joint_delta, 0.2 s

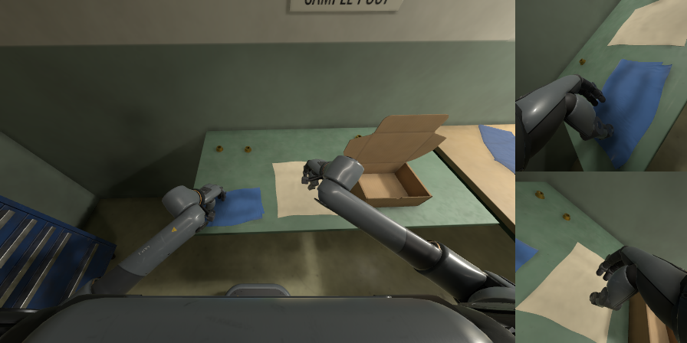R joints 6 51 -34 129 16 -73 55, 496 -195 156, 1 2 -100, 100 1 1, 36, tips 17 21 123, 26 73 124, 6 73 125, -15 74 120. L joints -7 41 -34 125 13 -59 27, 444 162 68, 0 0 -100, -93 37 0, 49, tips 17 -14 123, 26 -78 125, 6 -82 125, -16 -82 121. Torso joints 743. Base. Head 0 52. Camera 125 0 691, 61 0 -79, 0 -100 0

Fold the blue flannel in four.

R500500500500500500500501t500500500i500500500m500500500r500500500 L545516484497560501451494t500497500i500503500m500504500r500504500 B500500500
